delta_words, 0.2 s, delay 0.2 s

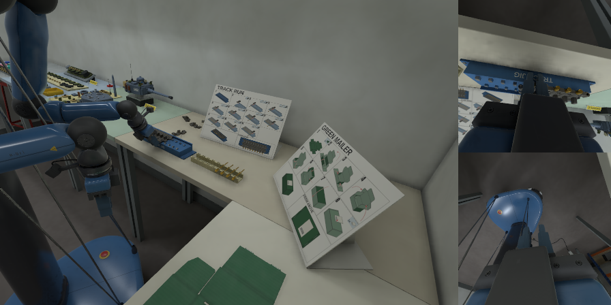R -293 459 452, 0 100 0, 44 0 -90, 18. L -306 509 940, 29 85 45, -84 -1 55, 8. Base. Camera 547, 5 49 87, 100 -9 0

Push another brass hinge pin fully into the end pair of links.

R right 0 L right 1 away 1 tipaway 0 open 15 B500500500
